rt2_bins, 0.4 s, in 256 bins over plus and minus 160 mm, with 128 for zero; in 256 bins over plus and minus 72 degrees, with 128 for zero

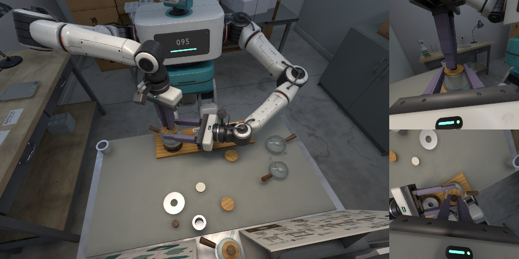R 399 -91 157, 0 0 -100, -62 -79 0, 20. L 399 -90 130, -35 -93 -12, -94 35 0, 59. Base. Camera 815 -30 648, -61 5 -79, 13 99 -4

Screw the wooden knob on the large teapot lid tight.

0 128 128 128 128 128 128 193 128 128 128 128 128 128 116 128 128 128
